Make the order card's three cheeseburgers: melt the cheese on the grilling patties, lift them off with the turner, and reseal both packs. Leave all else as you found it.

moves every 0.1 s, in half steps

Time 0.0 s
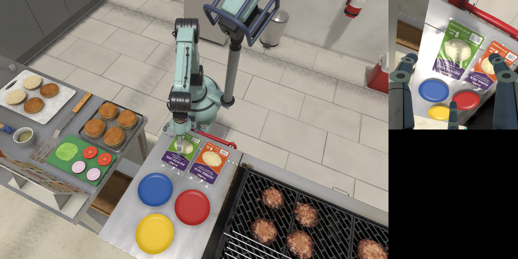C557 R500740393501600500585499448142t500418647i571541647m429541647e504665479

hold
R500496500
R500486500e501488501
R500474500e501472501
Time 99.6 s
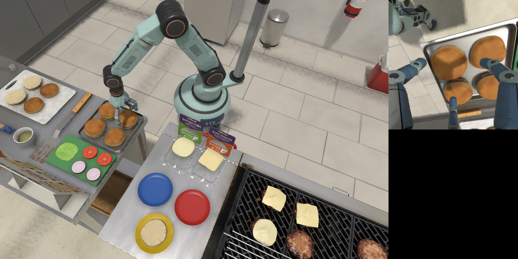C557 R427757438500600500407500464114t500435646i556533646m444533646e490636454

hold
R509534506
R518568512
R515572512
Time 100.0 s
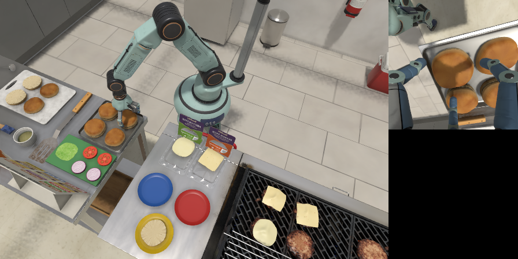C557 R429766440500600500407500464114t500435646i556533646m444533646e487638453

R507562507
R504554502
R500546500
R500526500
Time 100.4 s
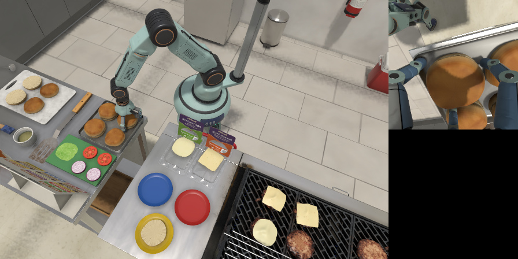C557 R430777440500600500407500464114t500435646i556533646m444532646e480643451

hold
R500500500m500500501
Rt500509501i495497500m507497501
Rt500515500i489494500m512494500
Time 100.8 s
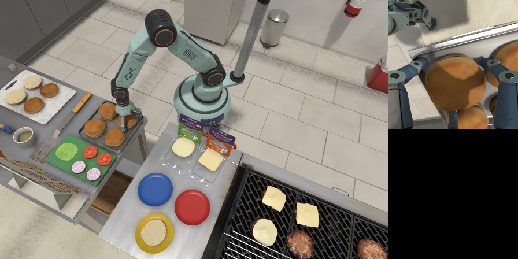C557 R430777440500600500407500464108t500439647i554531646m446531647e480643451

Rt500512500i489494500m510494500
Rt500506500i495497500m504498500
Rt500502500i496497500m504497500
Rt500493500m504498500
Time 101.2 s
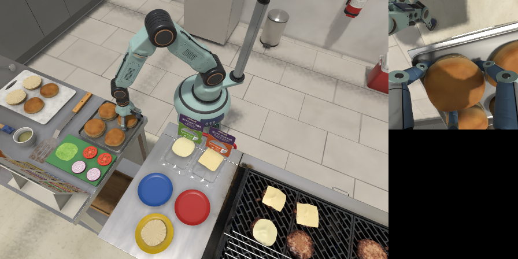C557 R430777440500600500407500464091t500448647i547527646m453527647e479643451

Rt500495500i495497500m505497500
Rt500497500i494497500m506497500
Rt500501500
Rt500503500i495498500m505498500
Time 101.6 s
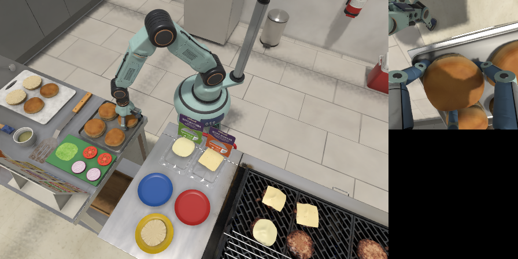C557 R430777440500600500407500464088t500443647i543525647m457525647e479643451

Ri496498500m504498500
R500494500t500503500i496498500m504498500
R500464500m504498500
R504430495t500502500i496498500
